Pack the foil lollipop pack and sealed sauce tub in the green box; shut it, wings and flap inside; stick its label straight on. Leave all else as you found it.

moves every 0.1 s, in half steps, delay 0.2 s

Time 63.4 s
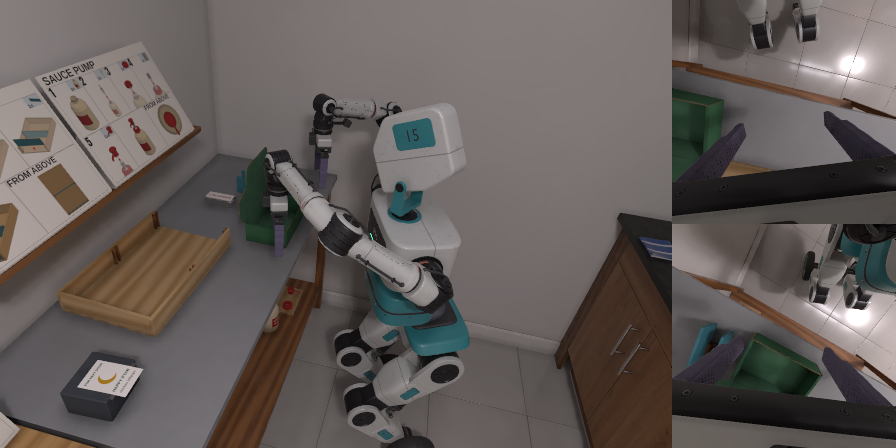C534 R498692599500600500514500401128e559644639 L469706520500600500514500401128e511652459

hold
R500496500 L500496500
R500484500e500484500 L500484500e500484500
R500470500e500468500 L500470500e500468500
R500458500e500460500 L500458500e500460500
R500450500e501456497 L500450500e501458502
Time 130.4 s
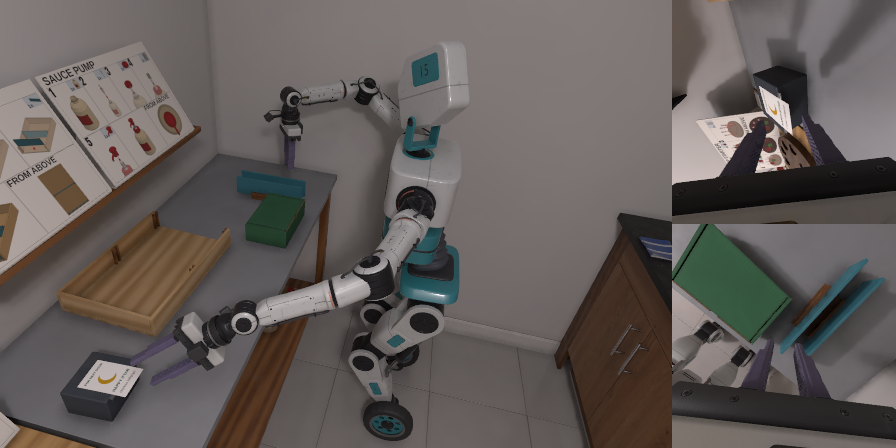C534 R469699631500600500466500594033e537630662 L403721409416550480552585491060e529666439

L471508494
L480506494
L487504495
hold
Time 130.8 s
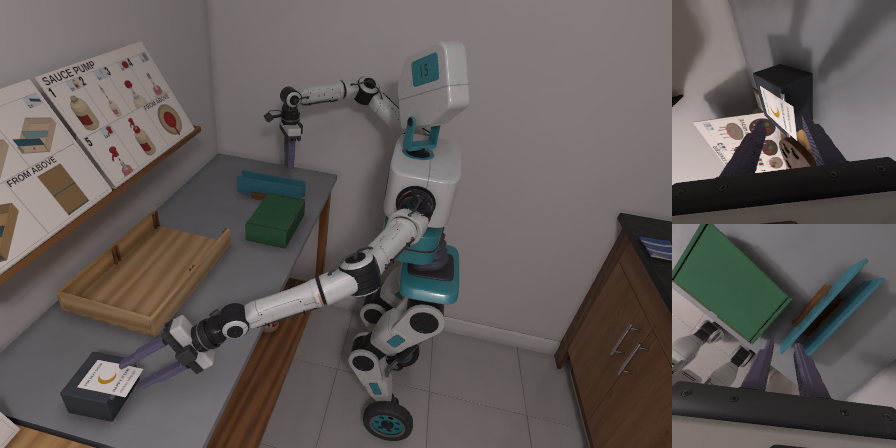C534 R469699631500600500466500594033e537630662 L396722407416550480552585491060e522668443

hold
hold
L500500500500500500460
L500500500500500500460
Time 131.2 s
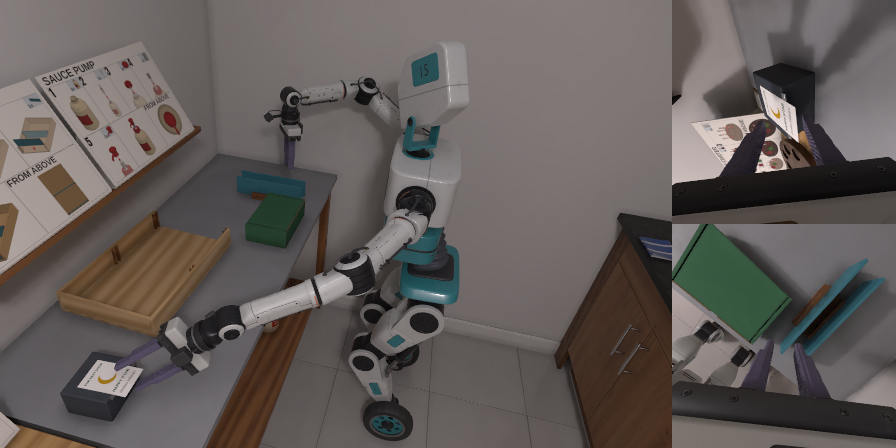C534 R469699631500600500466500594033e537630662 L395723407416550480552585491060e521669443

L500500500500500500460
L500500500500500500460
L500500500500500500472
hold
hold
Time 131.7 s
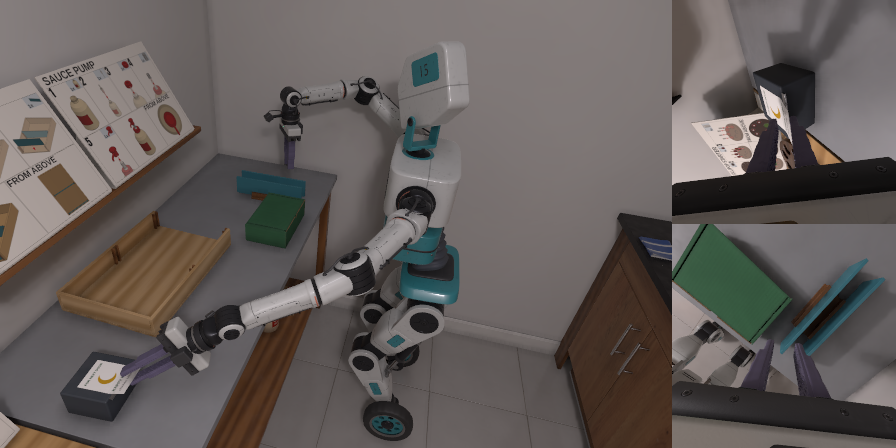C534 R469699631500600500466500594033e537630662 L395723407416550480552585491020e521669443

hold
hold
hold
L498486501
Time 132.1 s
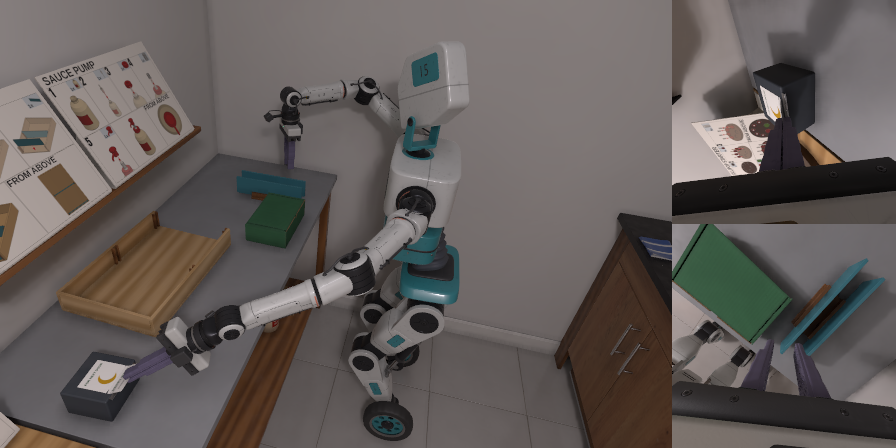C534 R469699631500600500466500594033e537630662 L395723407416550480552585491000e521669443

L496468500
L487454501
L484452503
L480448505
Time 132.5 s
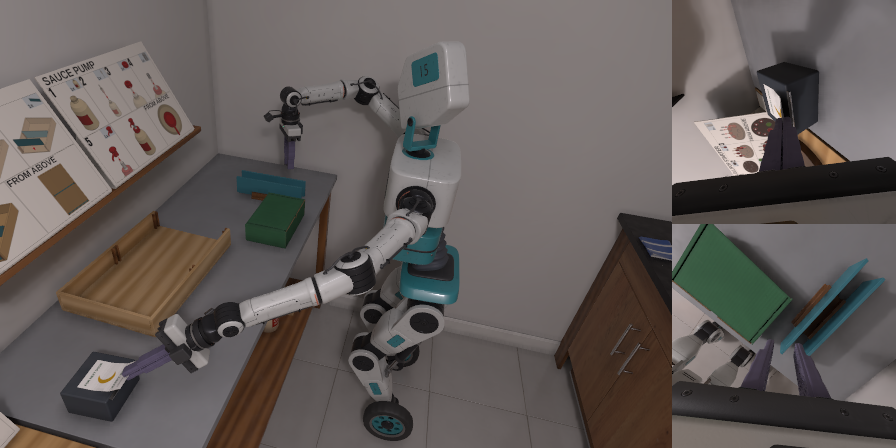C534 R469699631500600500466500594033e537630662 L394718407416550480553585491000e520667444

L480446505
L491444519
L506442532
L523444555
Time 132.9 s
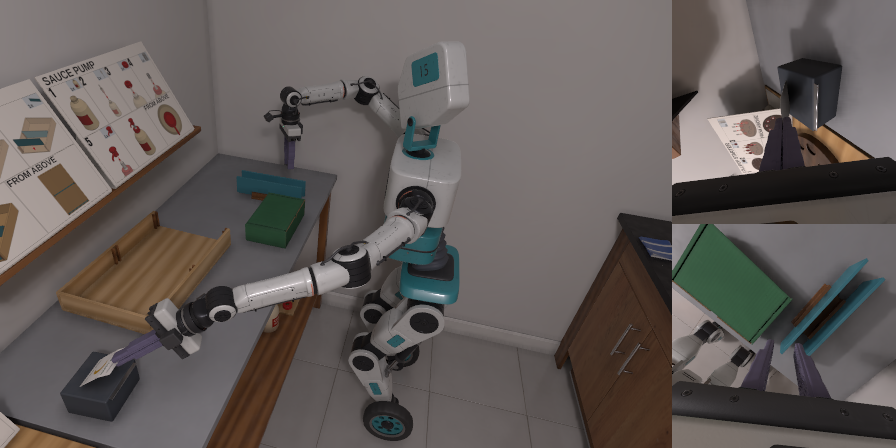C534 R469699631500600500466500594033e537630662 L390707408416550480553585491000e519663445

L532454580
L536472593500502500500
L539488599
L540498601
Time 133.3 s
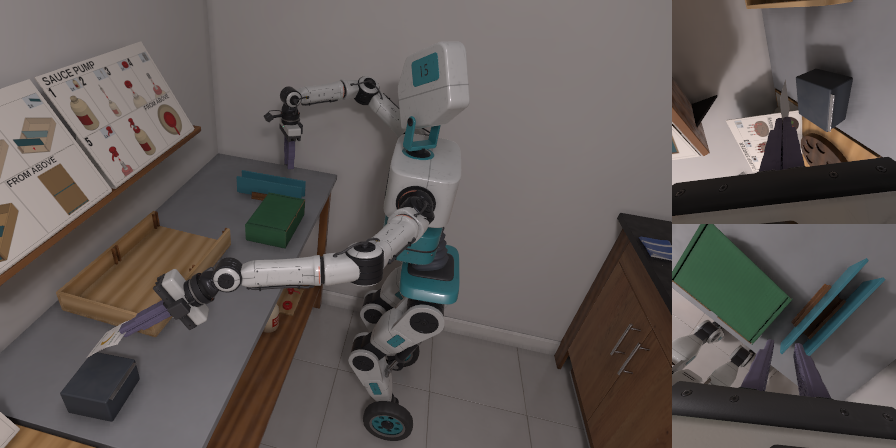C534 R469699631500600500466500594033e537630662 L396695422416550480552585491000e529659439

L541500602
L541500604500502500500
L541502604
L542504602
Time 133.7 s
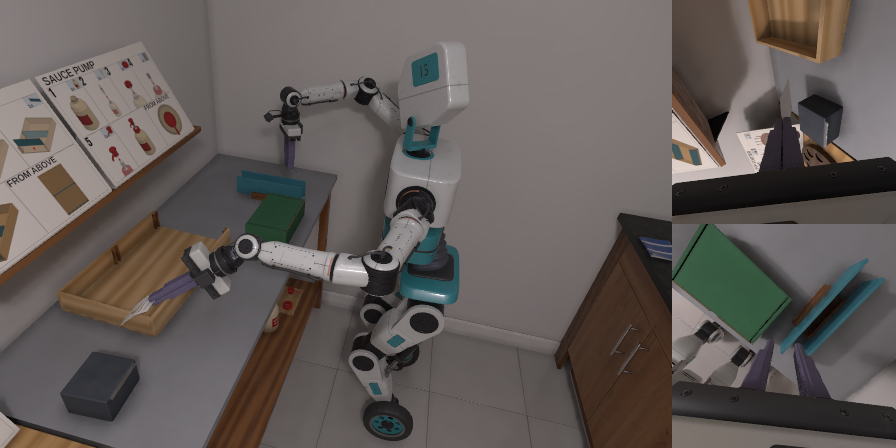C534 R469699631500600500466500594033e537630662 L405694445415549481552585490000e534662436

L541504602
L541504604501502497500e479480512
L541504604
L541502602500502500500
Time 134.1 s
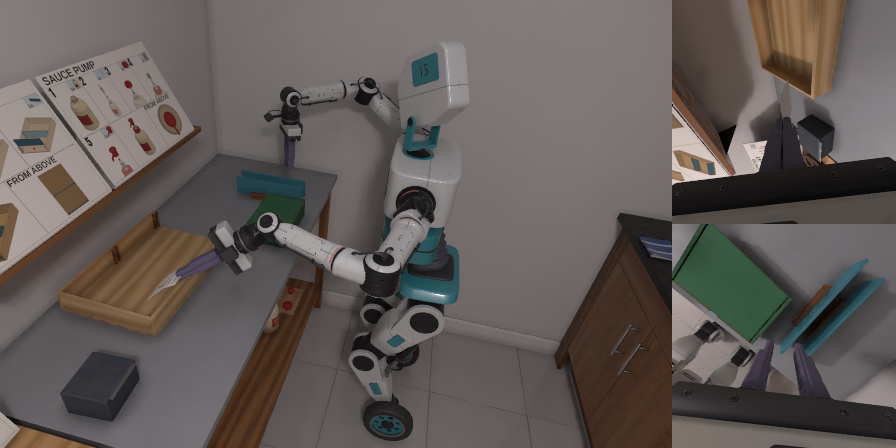C534 R469699631500600500466500594033e537630662 L414694467415549481552585490000e532660437

L541504602
L541502602501502497500
L541502602e449464541
L541500602500502500500e443462553
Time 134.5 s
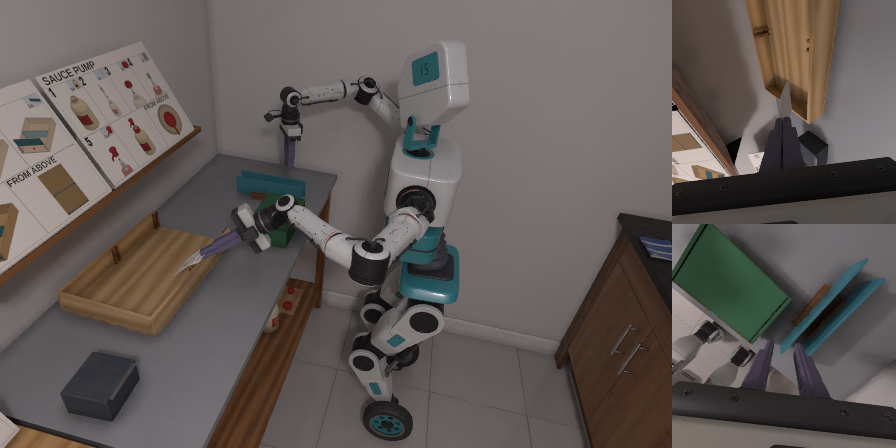C534 R469699631500600500466500594033e537630663 L423694490415549482552585490000e524655443

L541500602e440464561
L541502602e439466568
L540500601499502498500e440468580
L541500602e443468588
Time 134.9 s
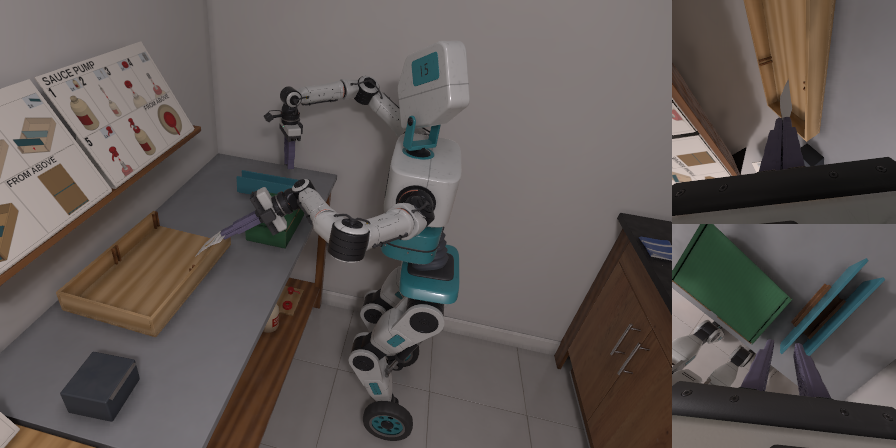C534 R469699631500600500466500594033e537630663 L433694513415549483551585489000e510647456

L541500602e448472592
L540502601e454478601
L540502601500502500500e462482603
L541500602
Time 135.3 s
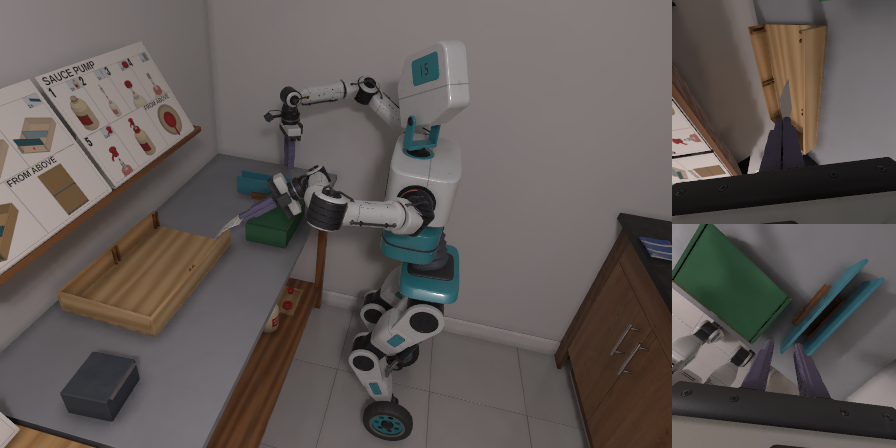C534 R469699631500600500466500594033e537630663 L442694536415550483552585488000e499641477

L541500602502502499500
L541500602e494476615
L541500602500502500500e511456620
L542502602e523460617
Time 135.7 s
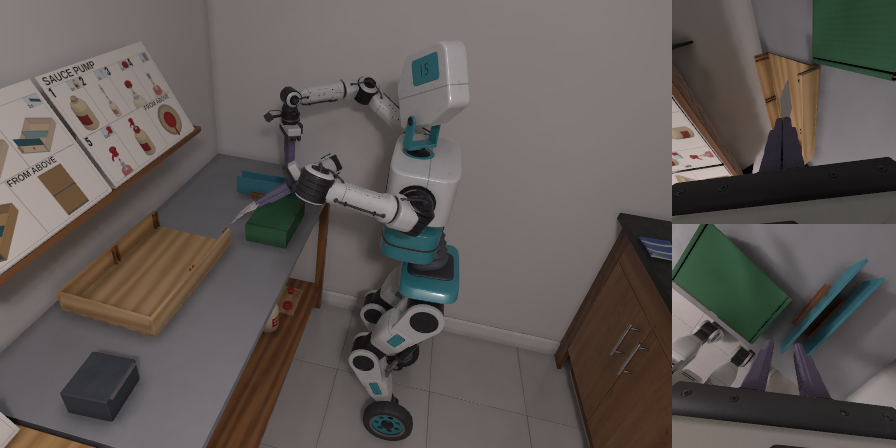C534 R469699631500600500466500594033e537630663 L451695559415550485552585488000e494637502

L541508598e530470614
L537526591e526496605
L533540582e518522591
L524540562502504499500
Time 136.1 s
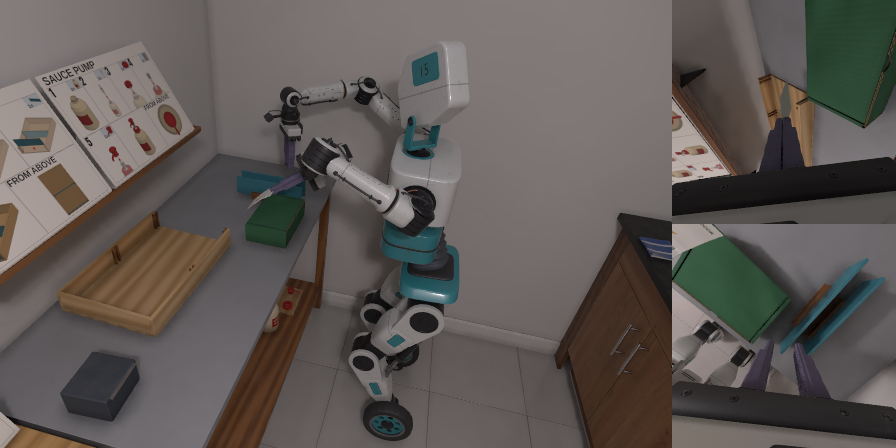C534 R469699631500600500466500594033e537629663 L460696581415550484551585488000e499632528

L516528539
L508516518500502500500
hold
L498500501
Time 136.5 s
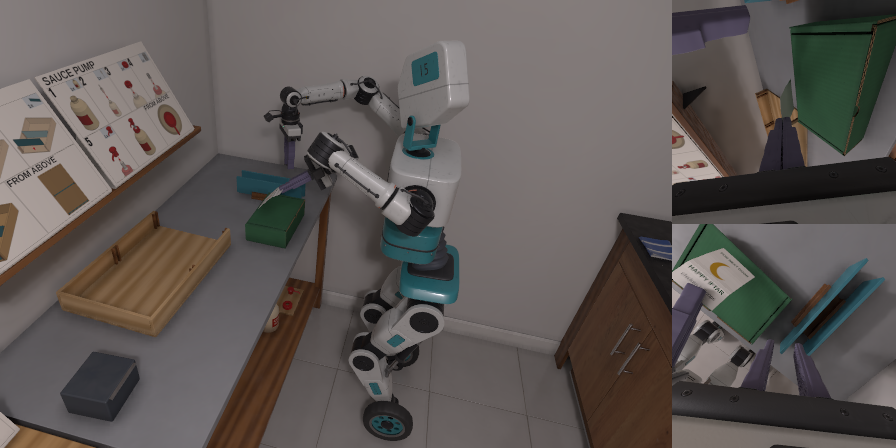C534 R469699631500600500466500594033e537630663 L465703593415550486552585488000e501637539

hold
hold
hold
L500506500
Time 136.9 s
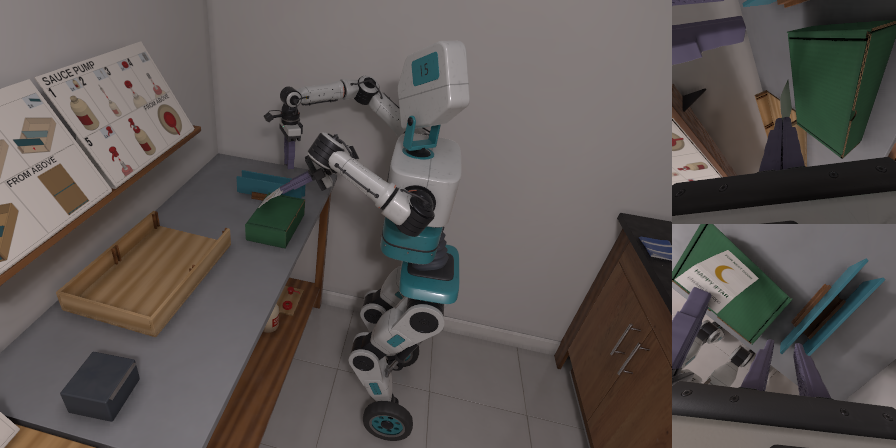C534 R469699631500600500466500594033e537630663 L465704593415550486552585487000e501637539

R498502496 L502512499
R489506485501506502500 L504520500
R479514468499516503500 L506528499
R462526442500530504500 L510532498
R447534419501540506500 L514532496
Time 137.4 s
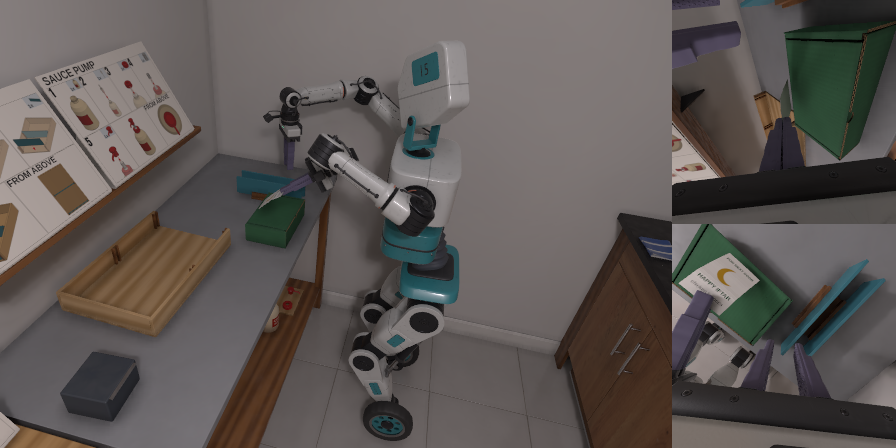C534 R467700629499600500469500595033e535630660 L465707593414550486551585487000e501639540

R440538409501546506500 L515530493
R438540408499548507500 L515530495
R443544414500544509500 L514530498
R453548427500536509500 L512530497
